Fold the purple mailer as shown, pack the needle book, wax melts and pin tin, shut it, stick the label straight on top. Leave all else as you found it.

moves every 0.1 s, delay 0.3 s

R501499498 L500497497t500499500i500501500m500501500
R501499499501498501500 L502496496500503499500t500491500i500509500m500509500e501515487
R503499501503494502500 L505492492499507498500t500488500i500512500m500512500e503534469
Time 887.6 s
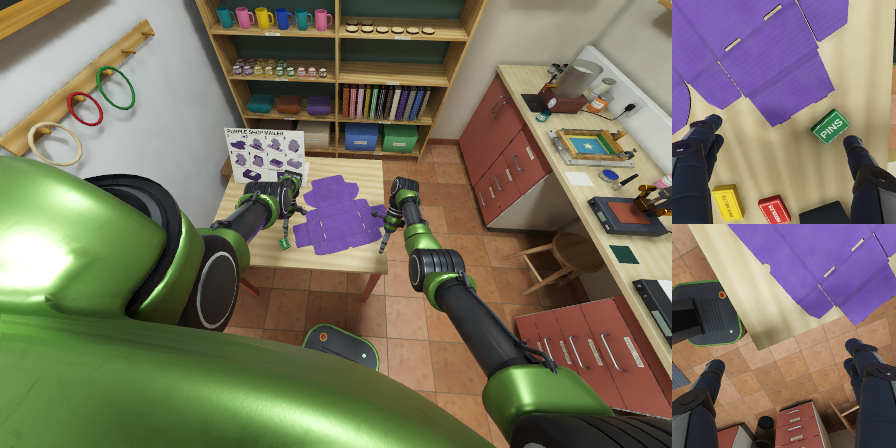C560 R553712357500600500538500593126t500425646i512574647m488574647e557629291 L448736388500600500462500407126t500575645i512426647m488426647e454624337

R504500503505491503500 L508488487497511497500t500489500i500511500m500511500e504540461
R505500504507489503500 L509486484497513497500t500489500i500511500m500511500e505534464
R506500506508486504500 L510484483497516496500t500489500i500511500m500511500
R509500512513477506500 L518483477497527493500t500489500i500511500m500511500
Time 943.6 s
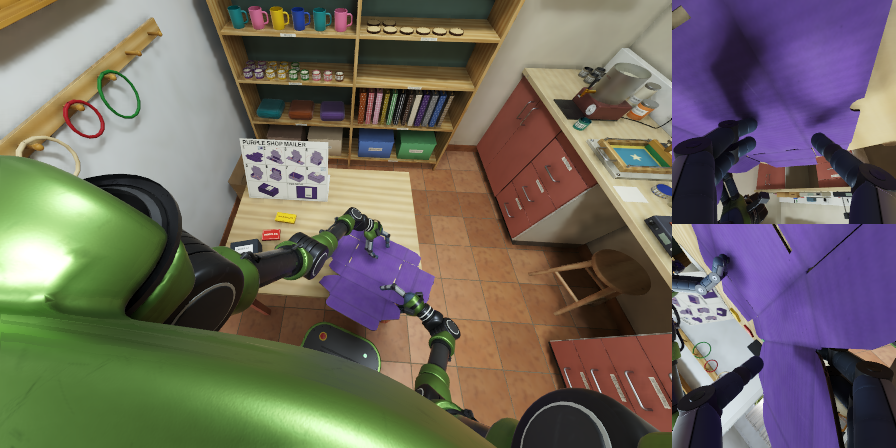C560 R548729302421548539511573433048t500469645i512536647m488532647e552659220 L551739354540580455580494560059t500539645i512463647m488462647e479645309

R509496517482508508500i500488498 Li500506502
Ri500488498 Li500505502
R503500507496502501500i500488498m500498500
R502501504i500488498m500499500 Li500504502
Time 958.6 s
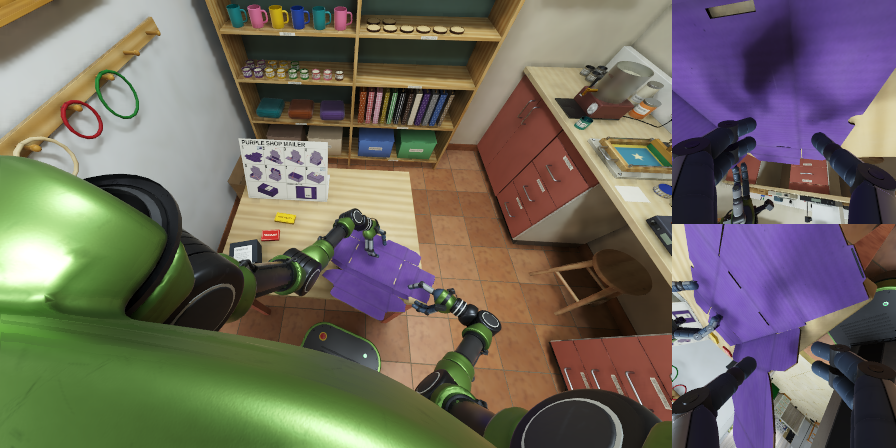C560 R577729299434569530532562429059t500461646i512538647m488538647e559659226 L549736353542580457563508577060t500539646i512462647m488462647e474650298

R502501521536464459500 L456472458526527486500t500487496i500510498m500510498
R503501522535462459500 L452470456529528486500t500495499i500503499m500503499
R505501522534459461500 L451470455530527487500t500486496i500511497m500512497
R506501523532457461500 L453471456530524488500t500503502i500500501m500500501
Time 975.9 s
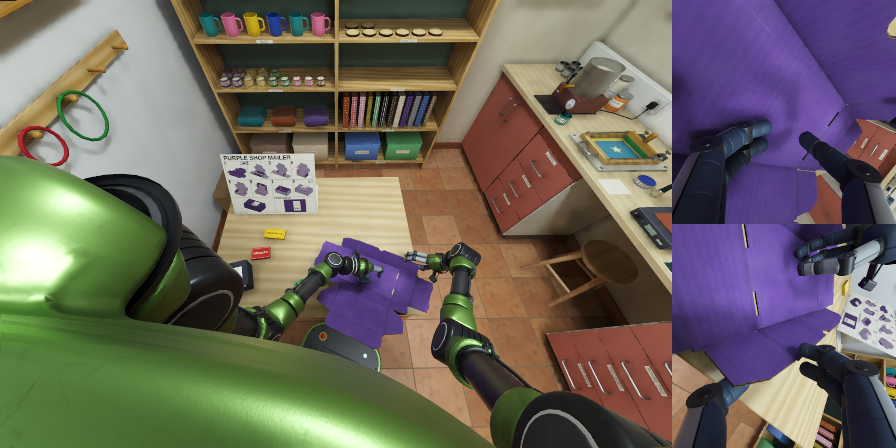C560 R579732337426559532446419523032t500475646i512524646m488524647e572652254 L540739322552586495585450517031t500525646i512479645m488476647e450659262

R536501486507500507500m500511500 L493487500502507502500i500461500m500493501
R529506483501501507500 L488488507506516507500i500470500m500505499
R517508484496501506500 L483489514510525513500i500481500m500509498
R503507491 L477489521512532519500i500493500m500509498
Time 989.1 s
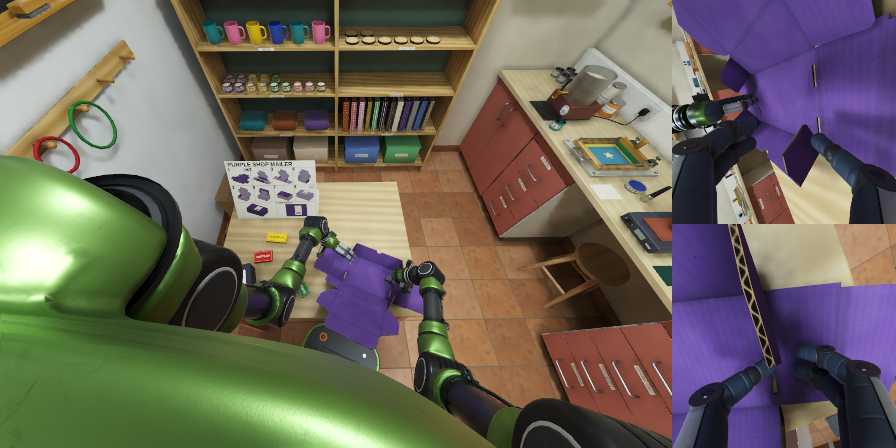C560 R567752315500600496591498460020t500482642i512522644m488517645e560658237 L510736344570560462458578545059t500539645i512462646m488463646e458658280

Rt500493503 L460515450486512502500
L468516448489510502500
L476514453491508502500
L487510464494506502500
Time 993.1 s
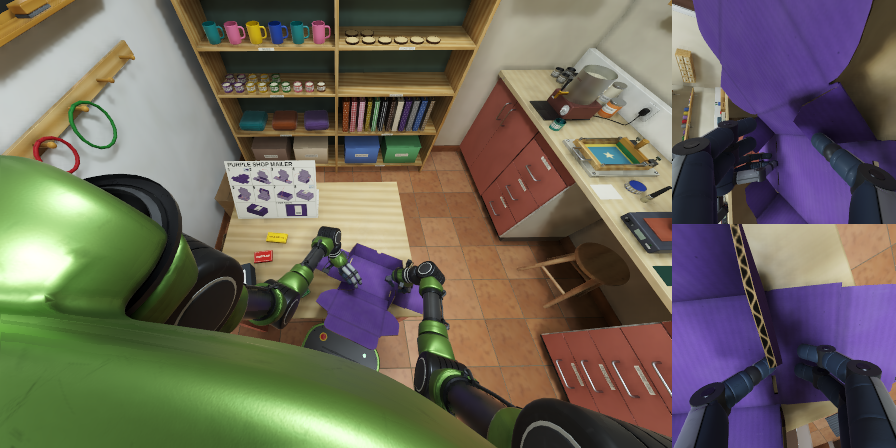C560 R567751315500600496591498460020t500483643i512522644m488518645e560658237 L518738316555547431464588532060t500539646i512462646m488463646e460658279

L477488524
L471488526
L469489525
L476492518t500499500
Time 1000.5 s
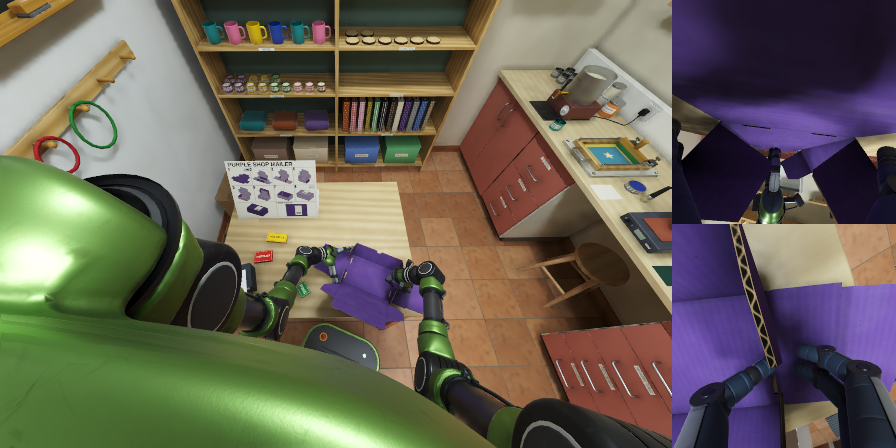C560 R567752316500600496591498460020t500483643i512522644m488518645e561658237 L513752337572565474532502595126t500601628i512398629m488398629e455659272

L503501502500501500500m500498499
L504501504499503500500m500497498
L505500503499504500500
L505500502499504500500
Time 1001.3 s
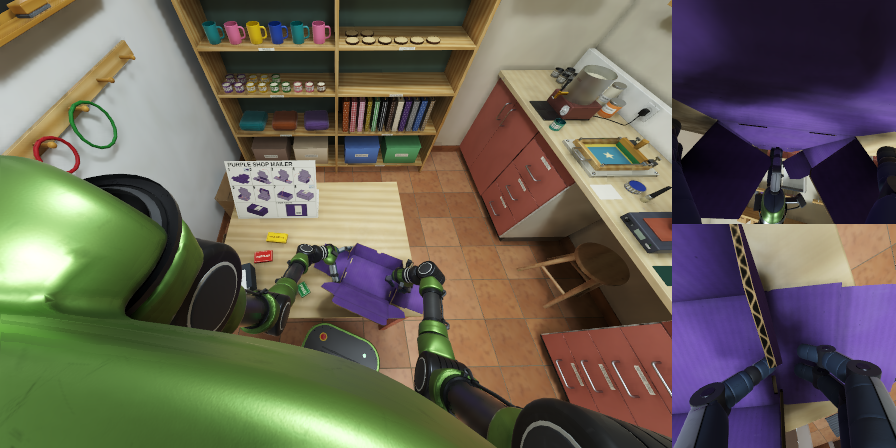C560 R567751316500600496591498460020t500483643i512522644m488518645e560658237 L515752337571564471537502593126t500601628i512398629m488396627e456658275

L502501500500501501500
Lt500503498
Lt500503497m500502501
Lt500503498
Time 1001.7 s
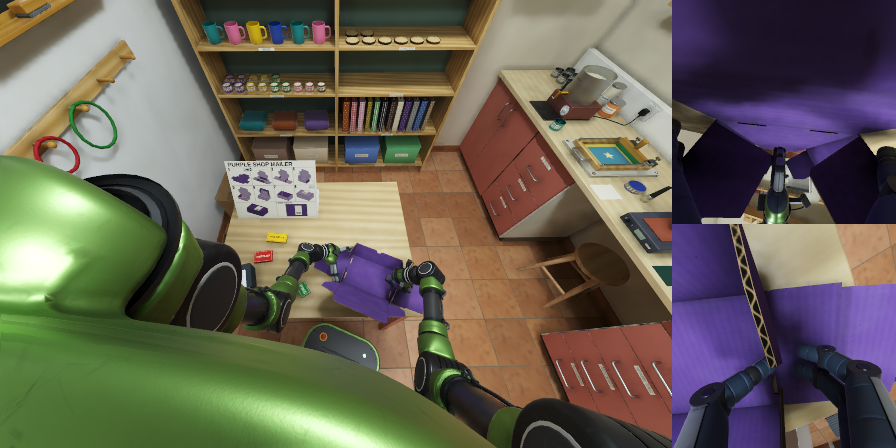C560 R567752316500600496591498460020t500483643i512522644m488518645e561658237 L515752337570564469539502592126t500601628i512398629m488398628e456658276

Lt500496503i500505503
L501500501t500499501i500513509
L502499501500500499500i500513508m500499499
L502498501i500512508
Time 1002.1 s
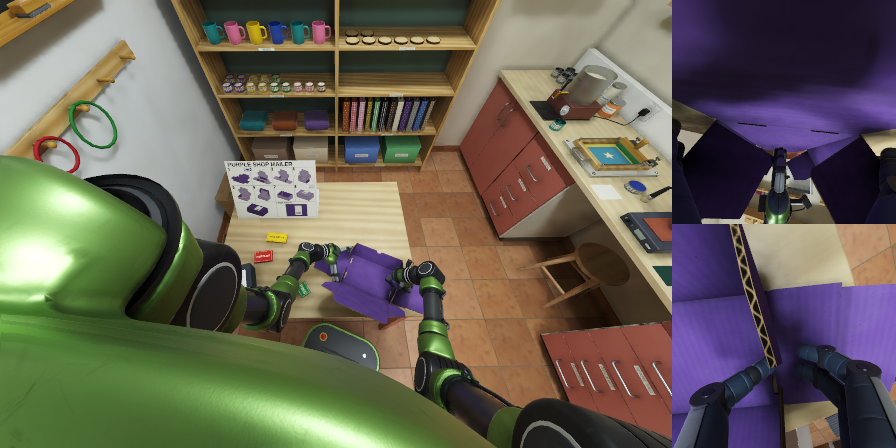C560 R567752316500600496591498460020t500483643i512522644m488518645e561658237 L515752337569564468540502591126t500604626i512398629m488399629e456658276

L502497501501500498500i500509506
L502496502i500513508
L502496501t500497503i500504502m500503503
L502496502501500499500t500488509i500510503m500510507
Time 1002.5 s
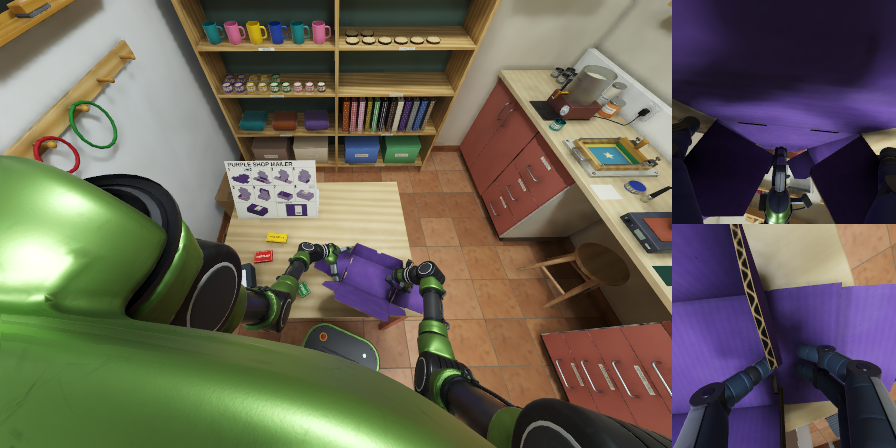C560 R567751316500600496591498460020t500483643i512522644m488518645e561658237 L515752337570564468541502591126t500603627i512411637m488399630e456658276

L502497502502500499500t500478514i500517505m500519512
L502497501502500498500t500476514i500521507m500520512
L503497501t500478511i500524508m500517509
L504497501501501499500t500469512i500538510m500523510
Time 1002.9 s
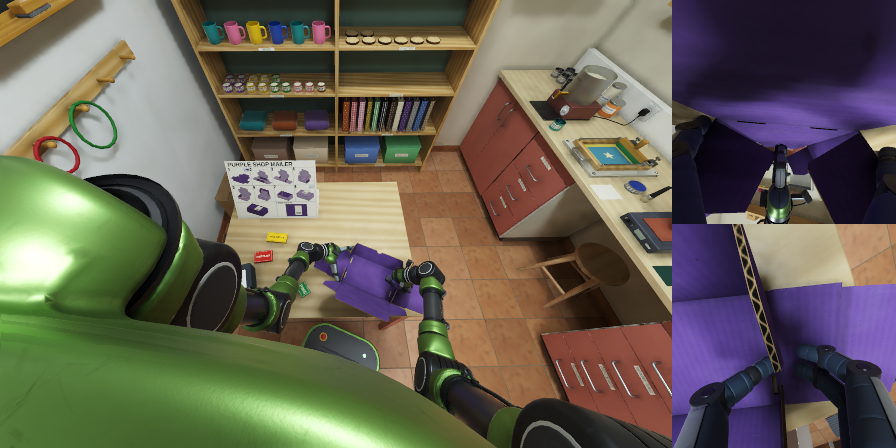C560 R567751316500600496591498460020t500483642i512522644m488518645e561658237 L516750337571563469540500591126t500598631i512419642m488402632e456658275

L504497501501501499500t500472510i500539508m500518507
L504497501i500542508m500512505
L505497500501501499500i500543507m500509503
hold
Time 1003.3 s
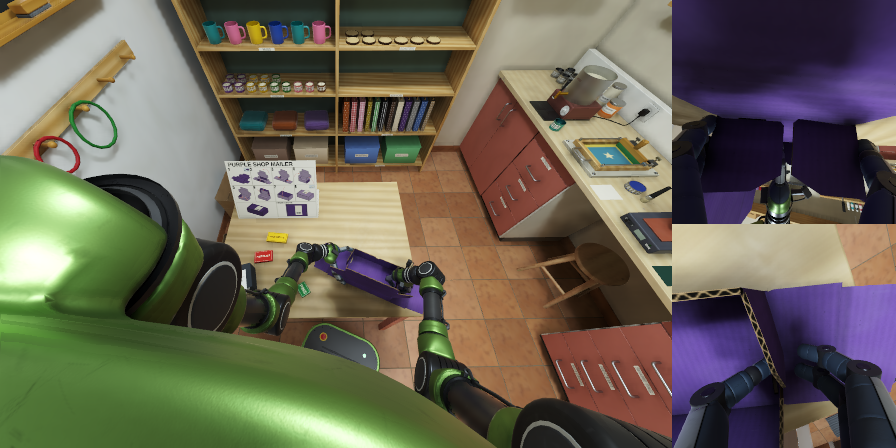C560 R568751316500600496591498459020t500483642i512522644m488518645e561658237 L516749338572562470540498592126t500583640i512424644m488421643e456658274

L504498500502501499500i500544507
hold
Lt500475509i500546507m500507503
hold
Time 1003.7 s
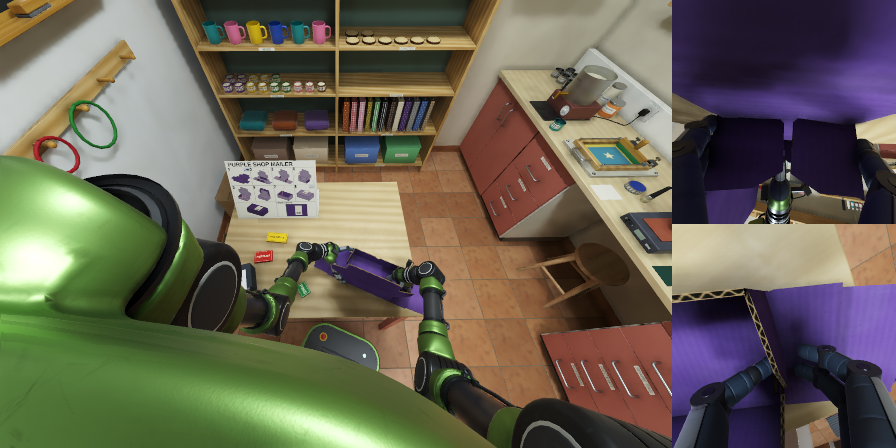C560 R568751316500600496591498459020t500483642i512523644m488518645e561658237 L516748338573562470540498592126t500583640i512425645m488423643e456658274

Li500548506m500506502
Rt500495503i500500502m500502501
R498513497498499500500t500497501i500498501m500500501 Lt500476508i500549506m500505502
R496513498497499499500
R495512498497500498500 Li500550506m500504501
R494512499497500498500t500497502
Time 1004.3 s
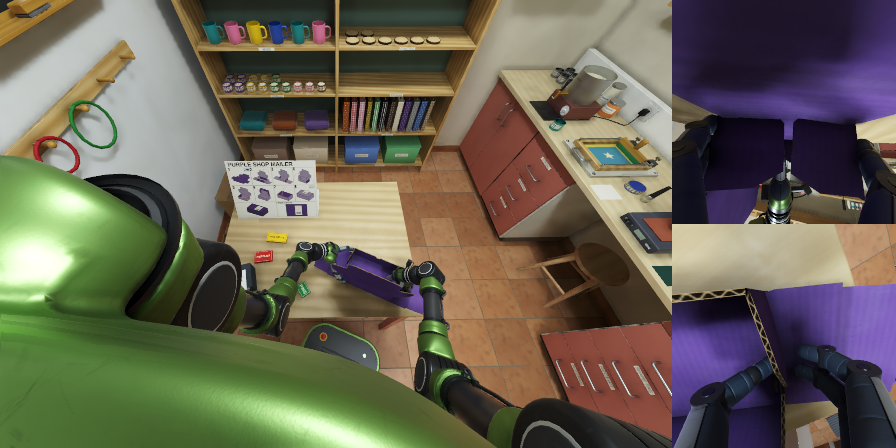C560 R567751316500600496591498459020t500483642i512523644m488518645e561658237 L516748338573562470540498592126t500583640i512425645m488424643e456658274

R494511499498500498500m500499500 Lt500477508i500552506m500503501
R493511499498500498500
R493510499498500498500 Li500554506m500502501
R493510499497500499500
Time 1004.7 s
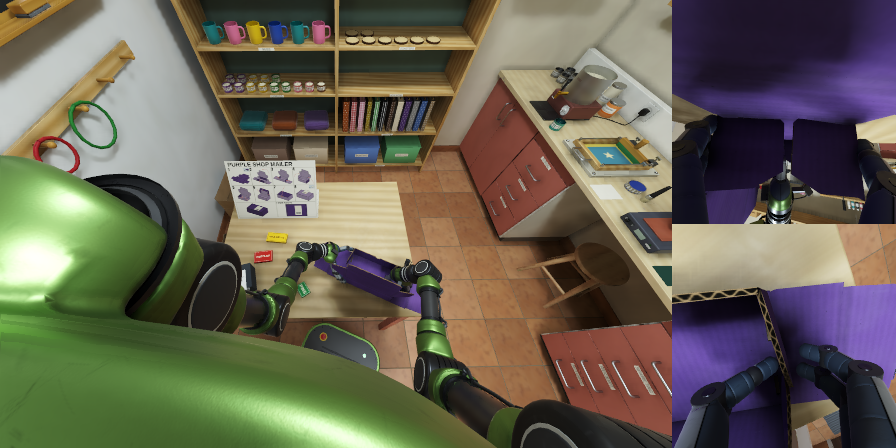C560 R566752316505600493591493459020t500486641i512525645m488521646e560658238 L515748338572562470540498592126t500583640i512425645m488424643e456658274

R494509499498500500500
R495509498
L504500500
hold
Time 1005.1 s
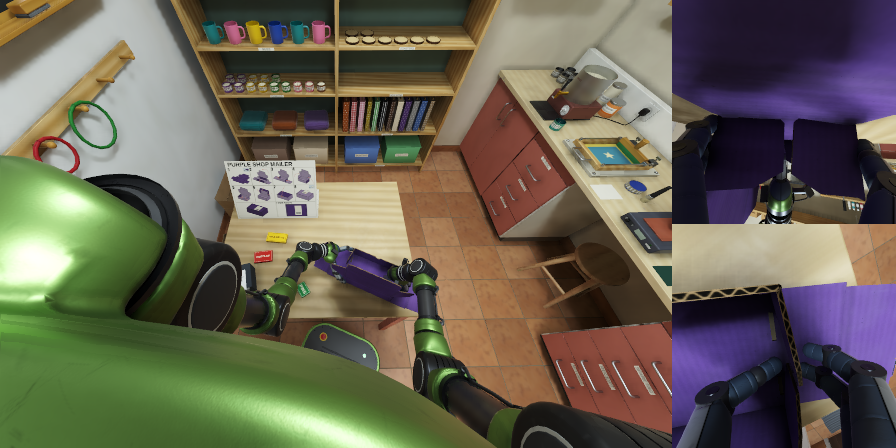C560 R565752316508599492591489459018t500490640i512529646m488521646e559658238 L515748338572562469540498591126t500583639i512425645m488423643e456658274

Lt500478508i500552506m500501501
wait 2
R496507498499500500500
R495505499500500497500
R494502499500499495500 Lm500501500
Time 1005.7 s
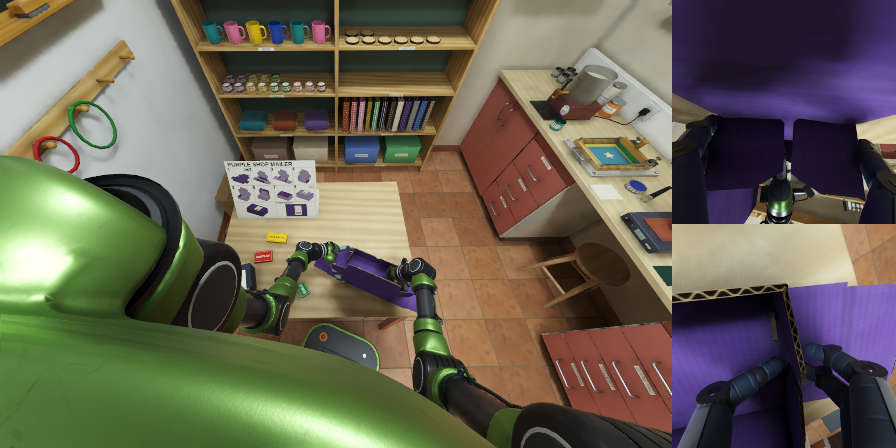C560 R565752316509599492590488459018t500491640i512530646m488521646e559658238 L515748338572562469541498591126t500583639i512425645m488422643e455658274

R494500500500499494500
R496500500500500495500t500491504i500492499m500496499
R497500499t500493504i500494500m500495500
Rt500494503
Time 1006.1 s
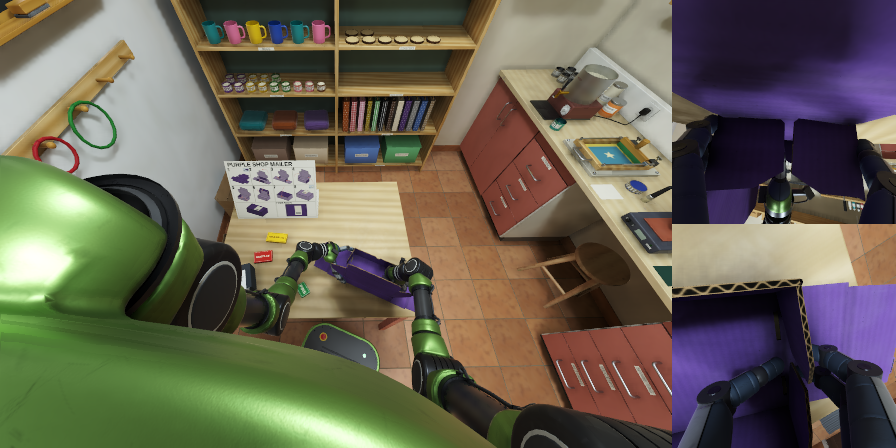C560 R564752316514599492590484459013t500491640i512523646m488520645e558658236 L515748337572562469541498591126t500583639i512425646m488423643e455658273

Rt500496503i500493499m500494499
Rt500498502i500491498m500493498
Rt500499502i500490498m500492498
Rt500500501i500490497m500492498
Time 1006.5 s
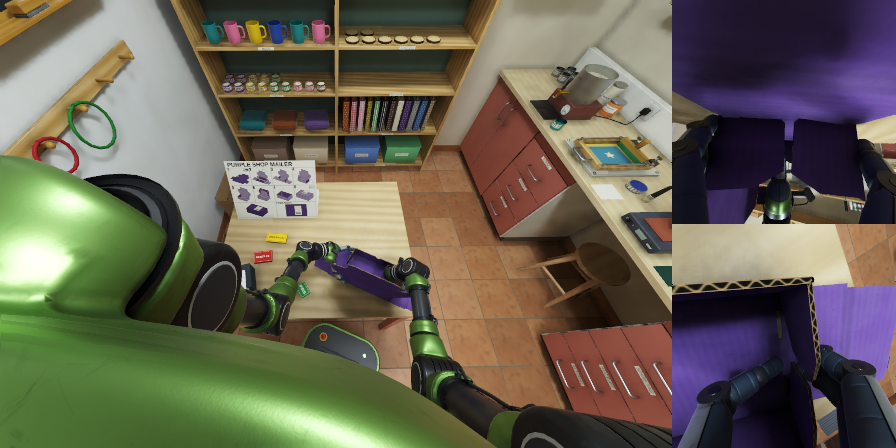C560 R563751316518598492589481459012t500491640i512521647m488518646e558658235 L515748337572562469541498591126t500584639i512426646m488423643e455658273

Rt500501501i500491497m500493498
Rt500502500i500492497m500493498 Lt500484507i500548506m500519507
Rt500502500i500491497m500494498 Li500549506m500521507
Rt500503500i500490497m500493498
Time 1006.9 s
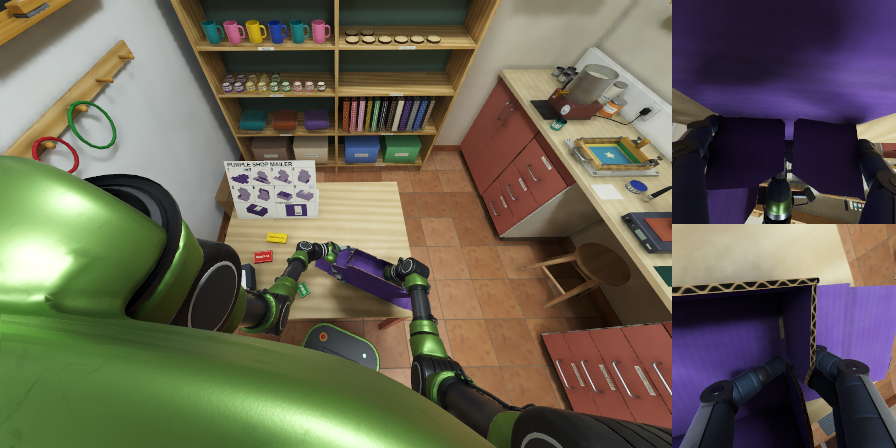C560 R563751316517598492589481459003t500493640i512515645m488511645e558658235 L515748337572562469542497591126t500584639i512426646m488423643e455658273

Rt500503499i500489496 L502499500501499499500i500545505m500514504
Rt500504499i500488496m500492497
Rt500506498m500490496 Li500542504
Rm500488496 L502499500
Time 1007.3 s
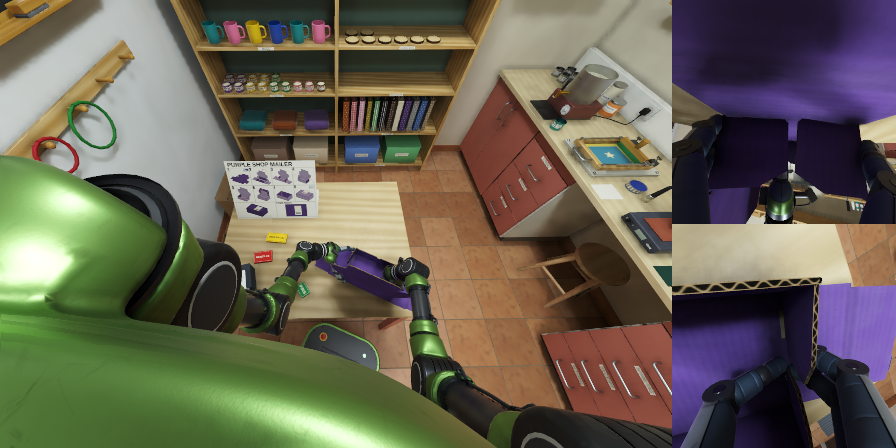C560 R563751316517598492589481459001t500495641i512515646m488510645e558658236 L515748337572562468543498590126t500587638i512429647m488429646e455658274

Rt500507497i500491497m500487495
Rt500507497i500490497m500486495
Rt500508496m500486494
Rt500509496i500489496m500485494 Lt500485507i500531505m500510503
R499503498t500510495i500488495m500484493 Lt500495502i500510503m500503501
R499505498t500511494 Lt500501499i500499500m500499500
R499506498t500512494i500487495m500483493 Lt500502498i500498500m500498500
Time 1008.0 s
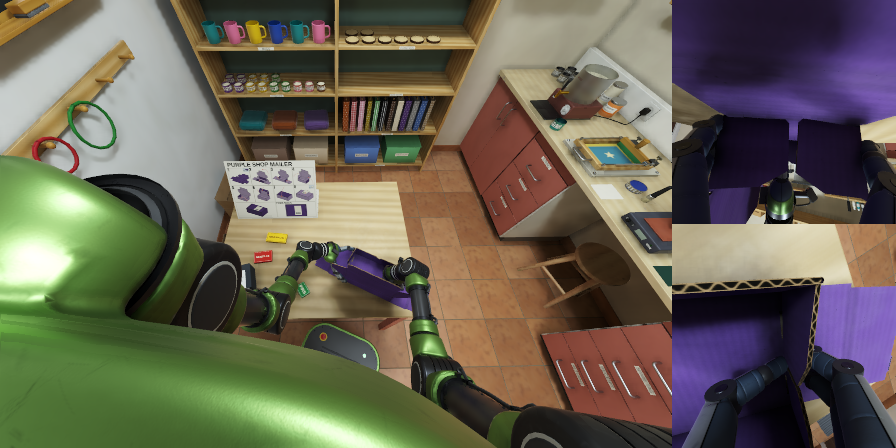C560 R563751316518598492589480459000t500496641i512511645m488510645e558658236 L515748337572562467543498590126t500587638i512430647m488429646e455658274

R498507498t500512493m500482492 L500499500t500503498i500497499m500496500
Rt500513493m500481491 L489498504t500504497i500497498m500496500
Ri500485493m500482492 L477494510t500510494i500485491m500484492
Rt500514492i500484493 L466483516t500507495i500485491m500485491
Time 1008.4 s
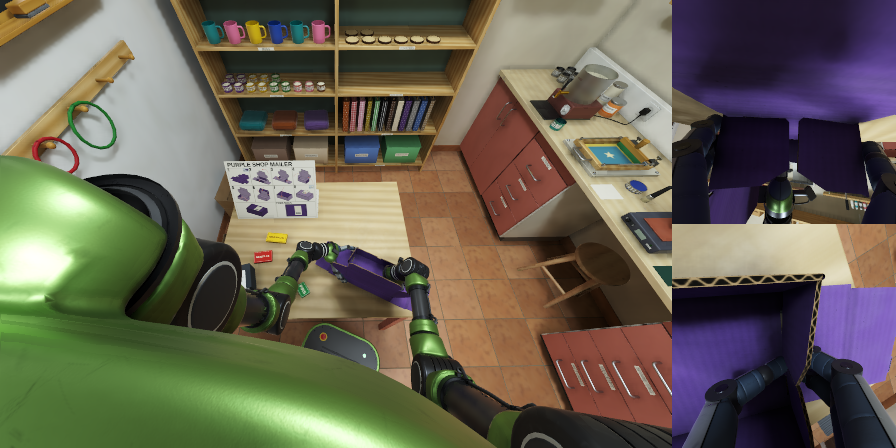C560 R563752317518598491589480459000t500496640i512509645m488510645e558658236 L516748337572562469542497591126t500590636i512427647m488427645e455658274

L460472519t500502499m500489493
Rt500515491i500483492m500480491 L462468517t500496502
L469470513t500494504
L481479507t500494504i500499499
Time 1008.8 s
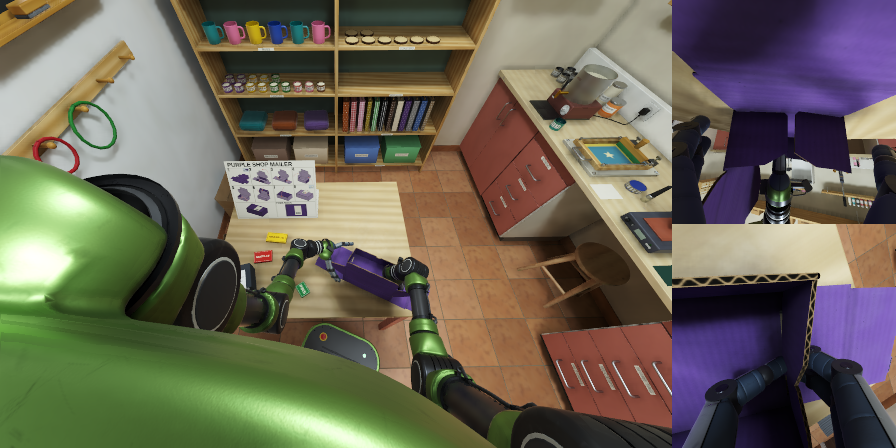C560 R563752317518598491589480459000t500496640i512509644m488510645e558658237 L508745341573561470541496591126t500598631i512415640m488413639e454658274

hold
hold
L499499501
hold
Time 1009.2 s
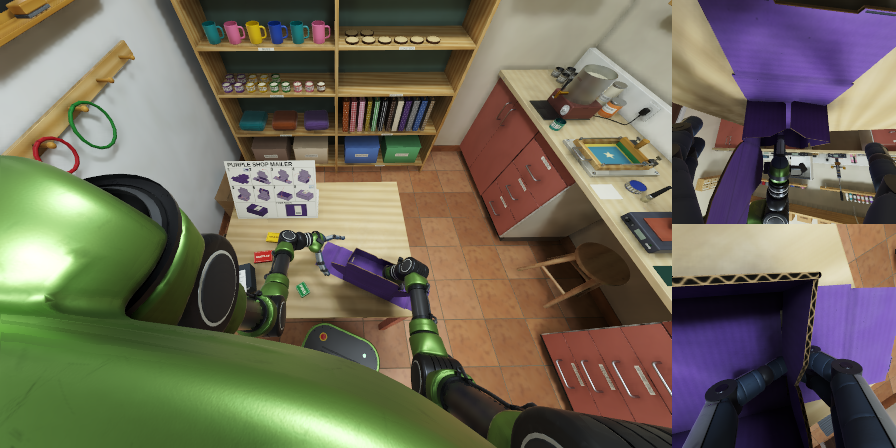C560 R563752317518598491589480459000t500497640i512509644m488510645e558658237 L499736345573562470541496591126t500591635i512411637m488411637e453659271

hold
hold
hold
L499500502507506501500t500493506i500508506m500510507
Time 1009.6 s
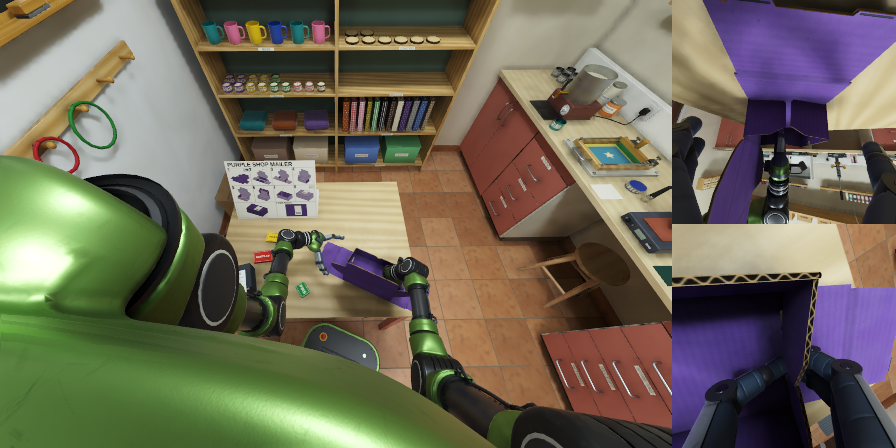C560 R563752317518598491589480459000t500497640i512509644m488510645e558658237 L499735345573562470541496591126t500590635i512411637m488411637e453659272

L499500504514512502500t500489508i500512508m500514509
L499500507523520503500t500488508i500512508m500514508
L499501509530526503500t500485506i500513506m500515505
L499501510534531503500t500485503i500513503m500514502
L498500511536533503500t500488501i500512501m500512500
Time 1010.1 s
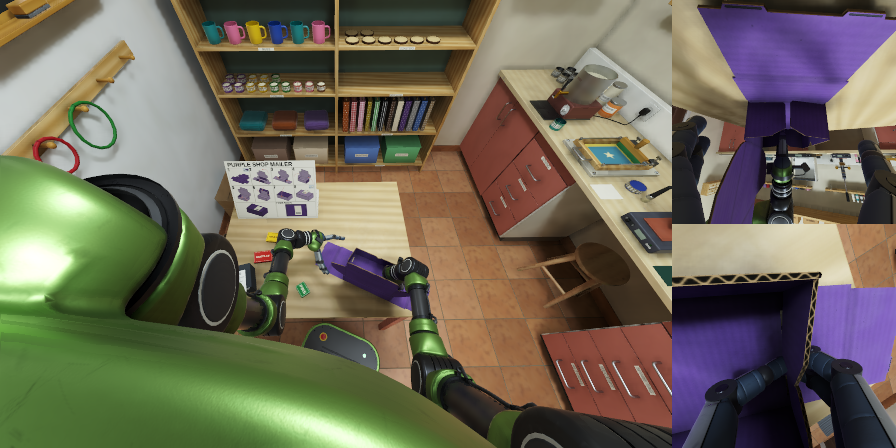C560 R563752317518598491589480459000t500497640i512509644m488510645e558658237 L498735346571564470546491588126t500585640i512416641m488417642e453659272

L499500510536534503500t500488500i500512500m500511499
L499500510536535502500t500488500i500511500m500511500
L500500509536536502500t500488500i500512500m500512500
L500500509535536502500t500488500i500512500m500512500
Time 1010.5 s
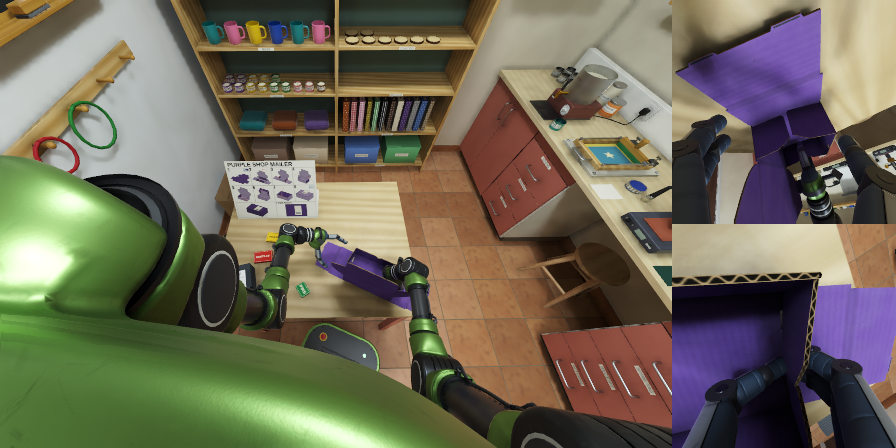C560 R563752317518598491589480459000t500497640i512509644m488510645e558658237 L498736349557578475574464557114t500566646i512434647m488437647e454658277

L500500508535537502500t500488500i500512500m500512500
L500499508534537502500t500488500i500512500m500512500
L500500507533538502500t500488500i500512500m500512500
L501500506532538502500t500488500i500512500m500512500
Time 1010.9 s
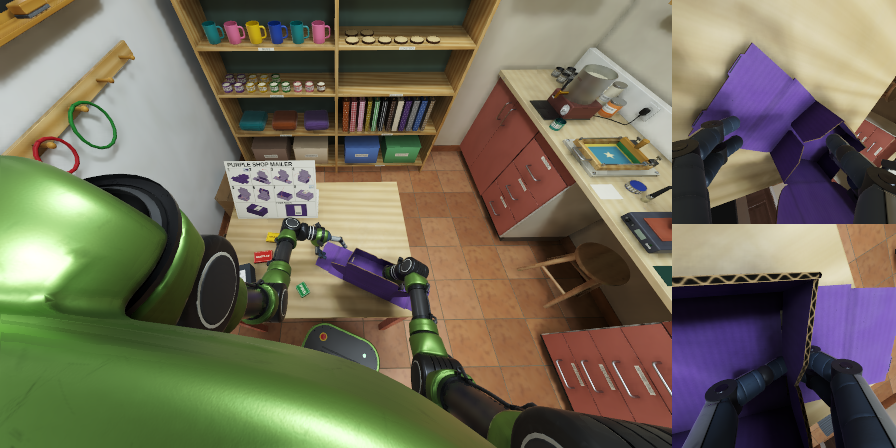C560 R563752317518598491589480459000t500497640i512509644m488510645e558658237 L497737352548586486587453514089t500554646i512447647m488449647e454658280

L500500506532539502500t500488500i500512500m500512500
L500501505531540502500t500488500i500512500m500512500
L499501504530541502500t500490500i500512500m500505500
L499501504529541502500t500495500i500505500m500505500
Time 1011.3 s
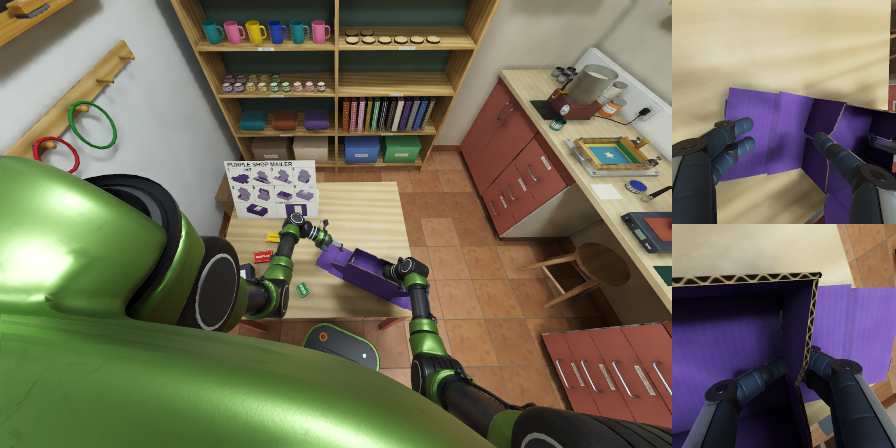C560 R563752317518598491589480459000t500497640i512509644m488510645e558658237 L497737355543590503581463454057t500537646i512462647m488465647e455657283

L499501503528542503500t500496500i500505500m500504500
L498501503526542503500t500493498i500504499m500506499
L497502502525543503500t500499500i500502500m500502500
L496502502524544503500i500501500
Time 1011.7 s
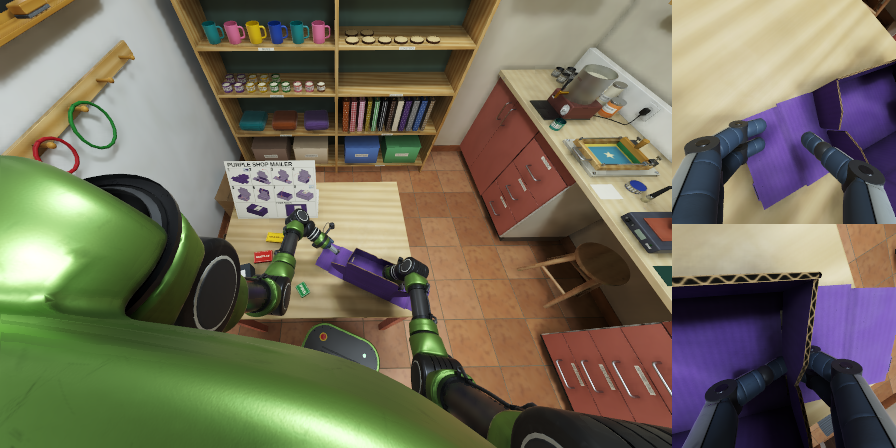C560 R563752317518598491589480459000t500497640i512509644m488510645e558658237 L497737356544589513556484419037t500527646i512473647m488472647e455657285

L495502501522545503500
L495501501521546503500t500501500
L494501501519547503500
L493501501517548503500
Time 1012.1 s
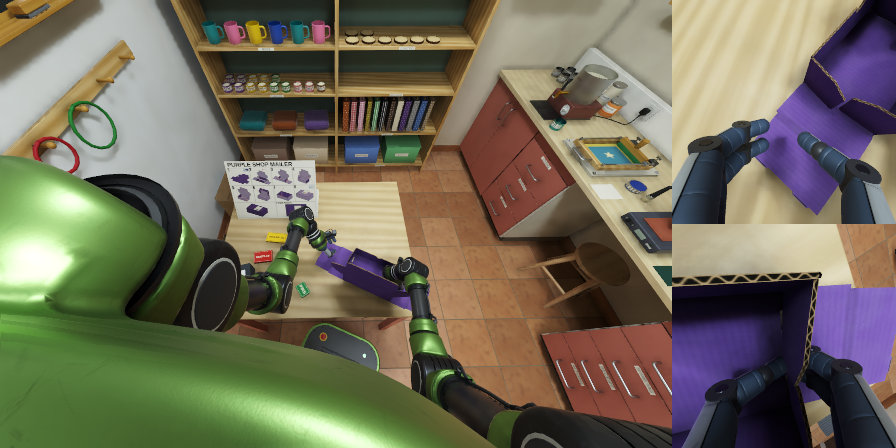C560 R563752317518598491589480459000t500497640i512509644m488510645e558658237 L496738358549586516512512401031t500524645i512476646m488476646e456656286

L491501501514548503500
L490501501512549502500
L489500501510549502500
L489499501509550502500
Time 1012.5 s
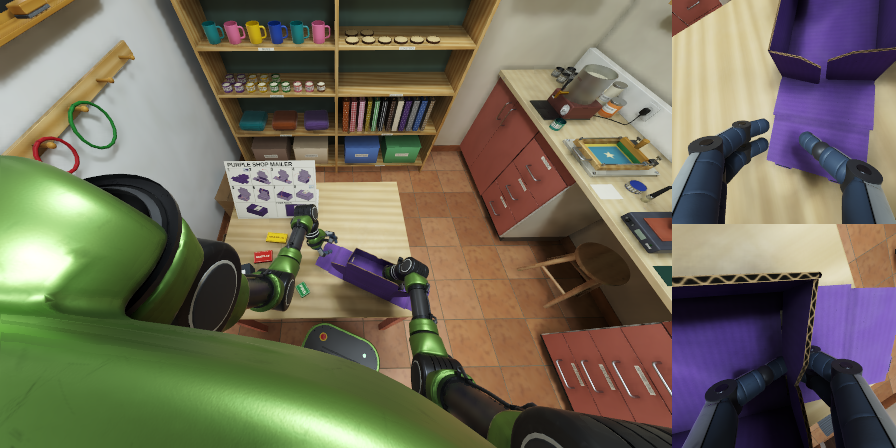C560 R563752317518598491589480459000t500497640i512509644m488510645e558658237 L494738358553584507456535417032t500525645i512476647m488476647e458656289

L488498502507550501500
L488498502505550501500
L487497504503550500500
L487497504502549500500
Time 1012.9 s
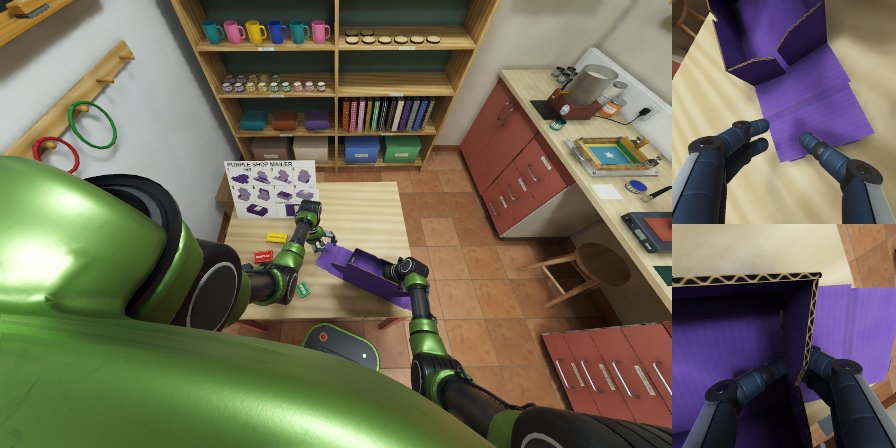C560 R563752317518598491589480459000t500497640i512509644m488510645e558658237 L491738358551585491423541450032t500525645i512476647m488476647e459655292

L488497504501543500500
L490498503501534500500
L494498502501522500500
L497499501
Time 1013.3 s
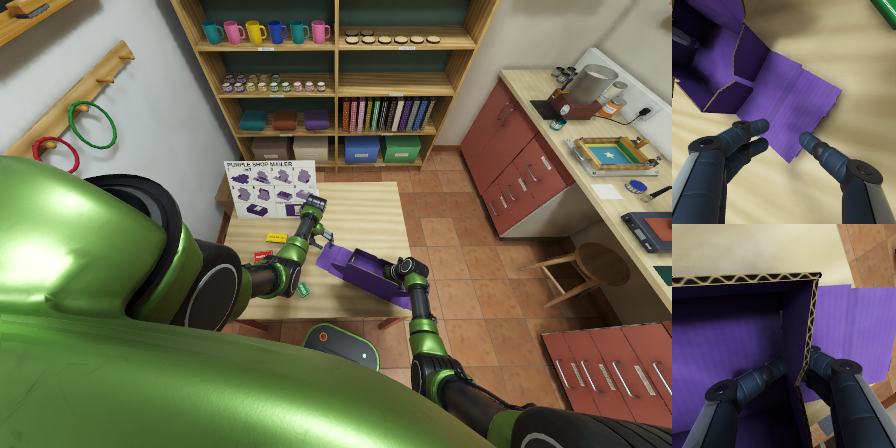C560 R563752317518598491589480459000t500497640i512509644m488510645e558658237 L486738359538586467410542506032t500525645i512476647m488476647e462653298

hold
hold
hold
hold
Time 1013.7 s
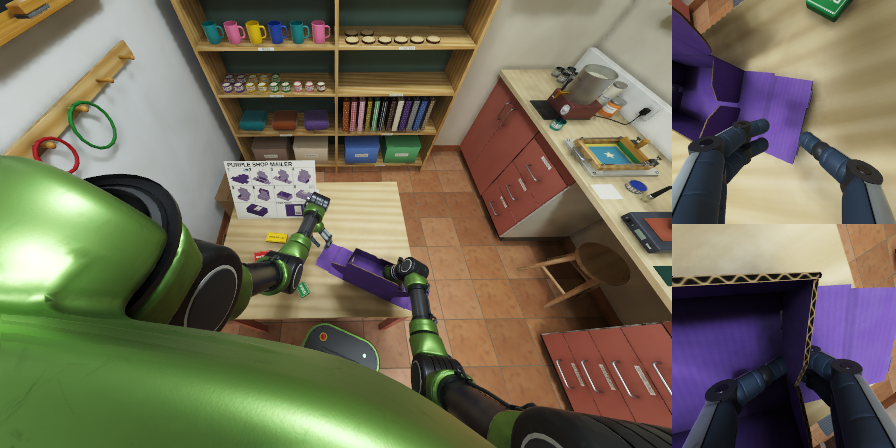C560 R563752317518598491589480459000t500497640i512509644m488510645e558658237 L484737359529586459414542528032t500525645i512476647m488476647e462652299

hold
hold
L499500499
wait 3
L500506499
L500512500
L500516500
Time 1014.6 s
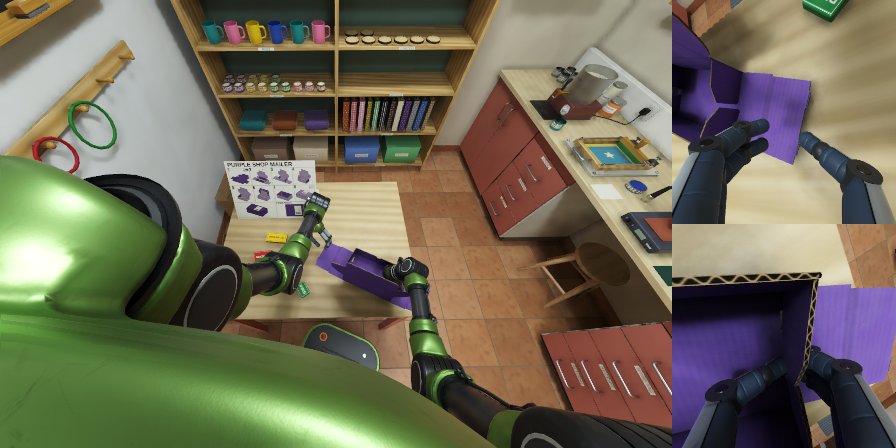C560 R563752317518598491589480459000t500497640i512509644m488510645e558658237 L484737359529586459414542529032t500525645i512476647m488476647e462652298

L500517500
L500513499
hold
hold
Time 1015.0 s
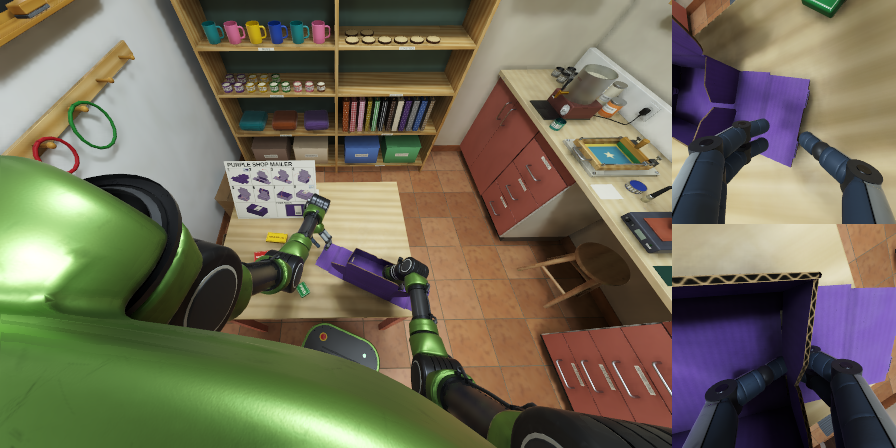C560 R563752317518598491589480459000t500497640i512509644m488510645e558658237 L484740359529586459414542528032t500525645i512476647m488476647e463652300

hold
hold
L501506500
L502513500
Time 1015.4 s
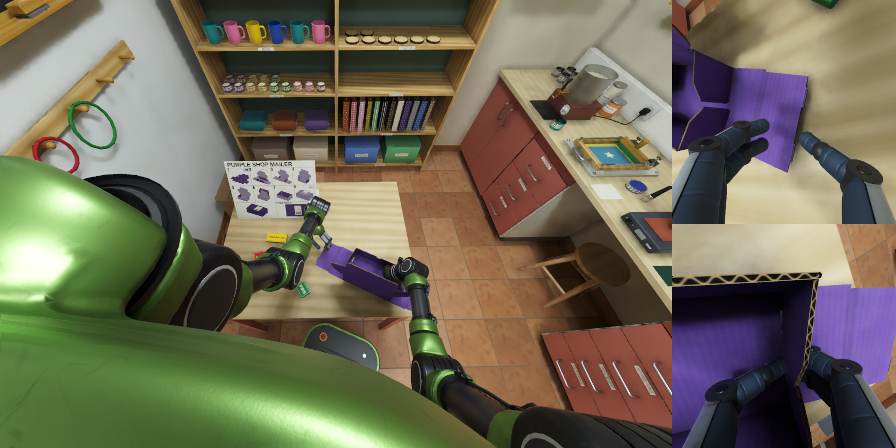C560 R563752317518598491589480459000t500497640i512509644m488510645e558658237 L484743359529586459414542528032t500525645i512476647m488476647e463651301

L503517500
L503518499
L502513499
L502507499
L505503498
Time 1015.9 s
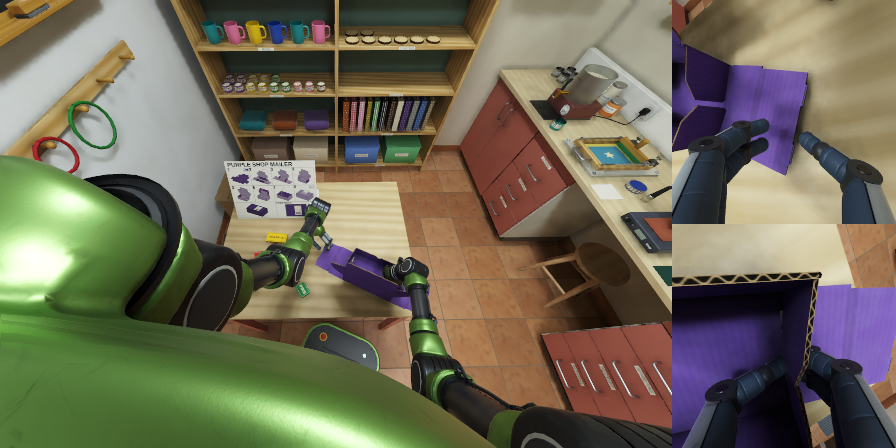C560 R563752317518598491589480459000t500497640i512509644m488510645e558658237 L485747359529586459414542528032t500525645i512476647m488476647e464650304

L509502495
L512502494t500502501
L512502493
L510502494499500500500
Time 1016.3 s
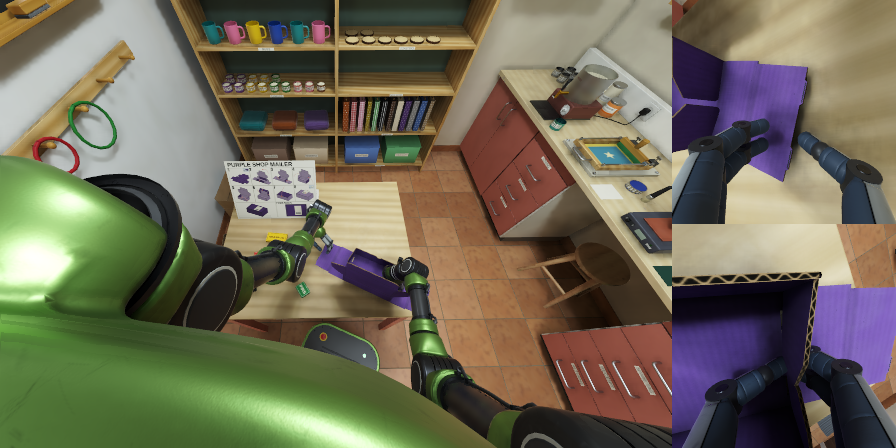C560 R563752317518598491589480459000t500497640i512509644m488510645e558658237 L486749359529587459414542529031t500524645i512476647m488476647e465649306

L507503494
hold
L505503495500501499500t500497501
L507498494502502503500
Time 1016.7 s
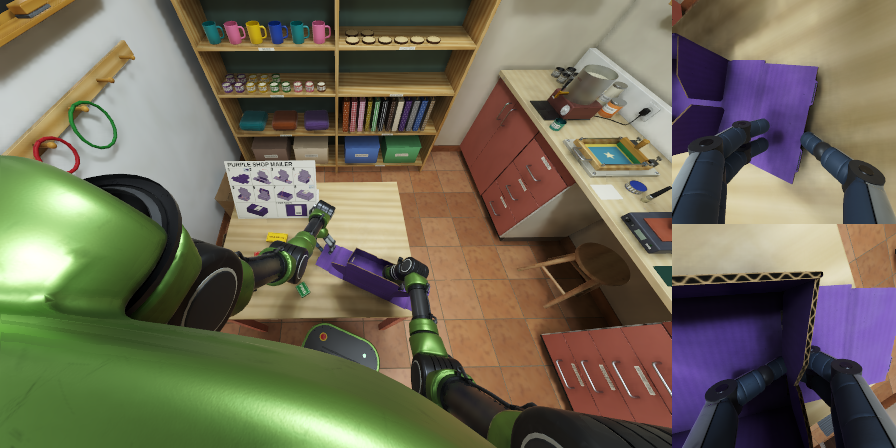C560 R563752317518598491589480459000t500497640i512508644m488511645e558658237 L488749358528587459413541529034t500527645i512476647m488476647e466649305

R500506497501500501500 L509493492504503508500t500496501
L511489491506504512500t500494500
L512486491507505515500t500490499
L514485489507505516500t500487498
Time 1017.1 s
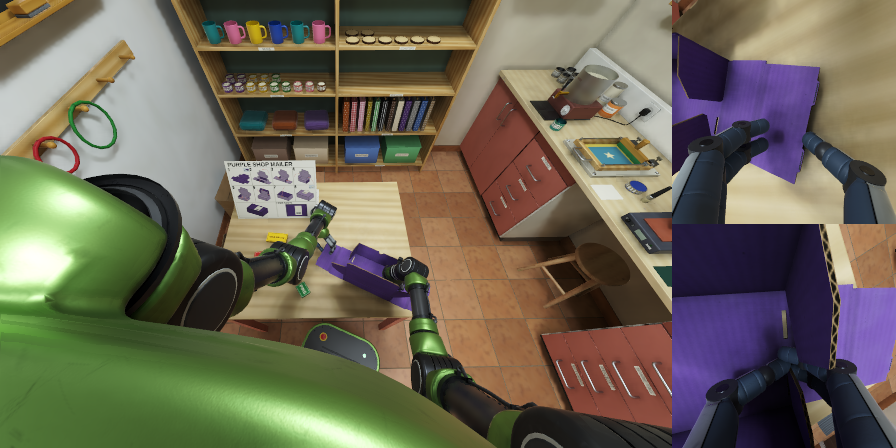C560 R563752317518598491589480459000t500498639i512502642m488512644e558658237 L489748358526588460413539530037t500530646i512476647m488476647e467650304

L516486489508505516500t500485497
L518488488508505516500t500483496
L519489488508506516500t500482496
L521491487507506517500t500481496
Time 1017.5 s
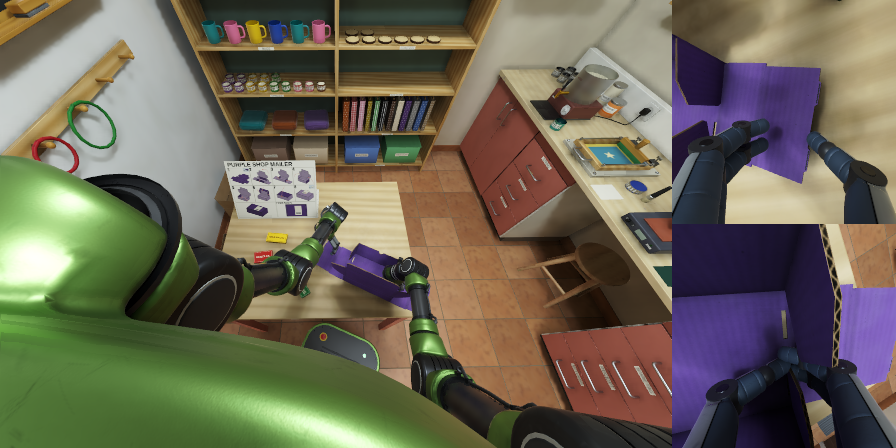C560 R563752316518598491589480459000t500498639i512502642m488511644e558658236 L491745356510594466410523537041t500534648i512476647m488476647e469652297

L523492486507505516500t500481495
L523495485507505515500t500480495
L522497486506504512500t500481495
L513495492t500490497
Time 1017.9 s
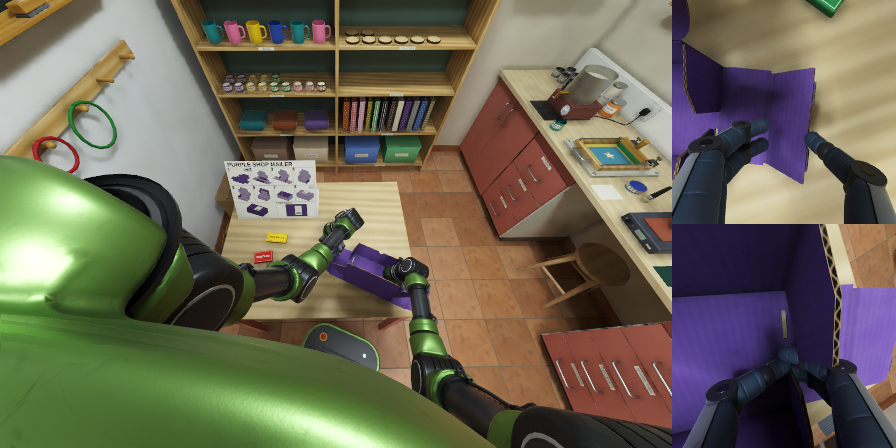C560 R563752317518598491589480459000t500498639i512502642m488511644e558658237 L495740354489596475410501543038t500531647i512476647m488476647e474652294

L502491499501501501500t500496499
L489489505497498494500t500499500
L478488511494496488500t500502501
L471494515491494482500t500505501
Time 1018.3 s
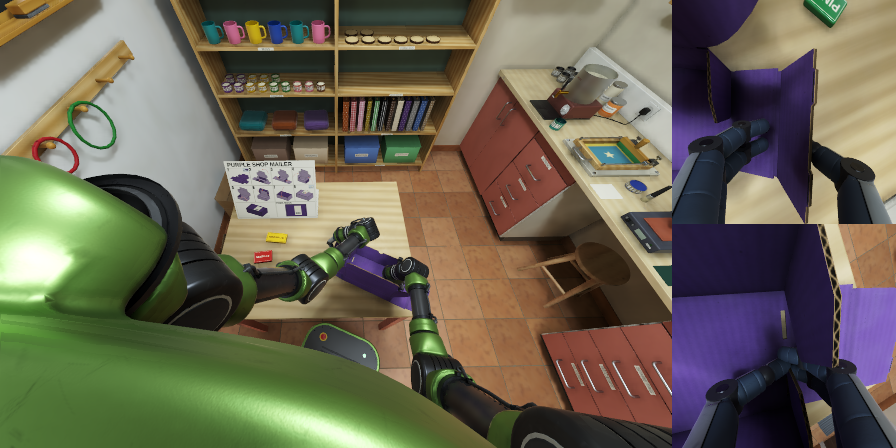C560 R563752317518598491589480459000t500498639i512502642m488511644e557658237 L501739350474595483413485547021t500514643i512476647m488476647e479651294

L468503516489493479500t500506502
L471509515489493478500t500507502
L476511513491494480500t500506502
L484508508t500505501
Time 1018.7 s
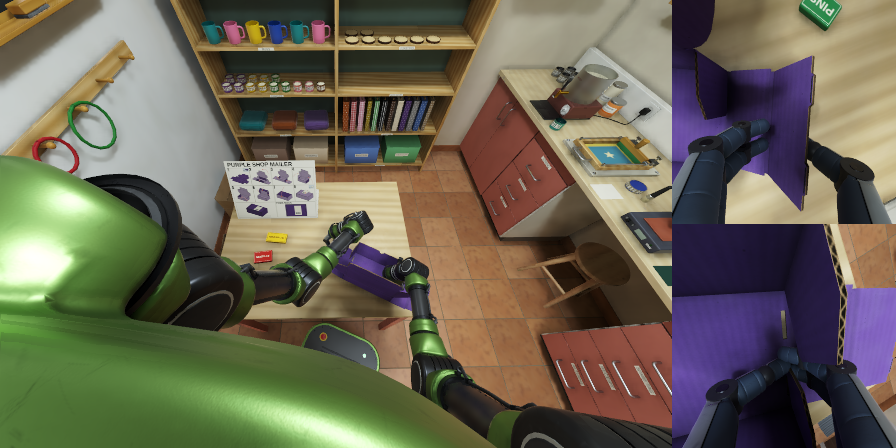C560 R563752317518598492589481459000t500498639i512502642m488511644e558658237 L496736353484596477411496545023t500516643i512476647m488476647e473653292

L491504504497498493500
hold
hold
hold
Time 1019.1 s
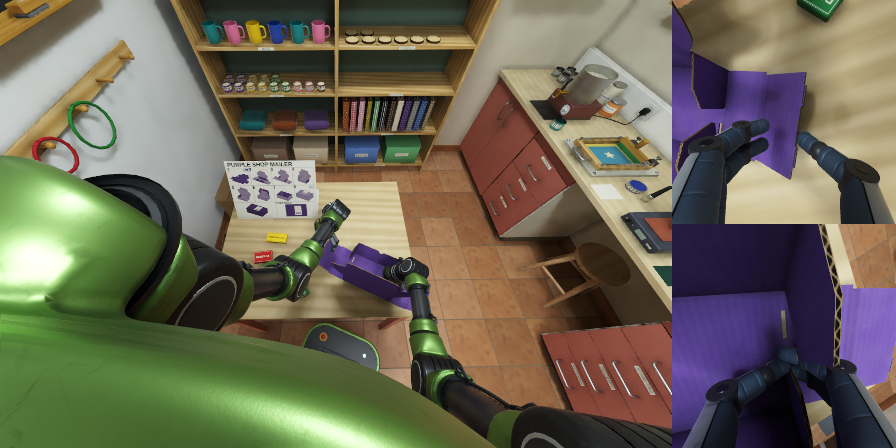C560 R563752316518598491589480459000t500498639i512502642m488511644e558658236 L489739357507594466410521537030t500523646i512476647m488476647e467653295

hold
R499507498 L502505500498498494500t500508500i500492500m500492500
L503510501495496488500t500514500i500486500m500486500
L501516502492494483500
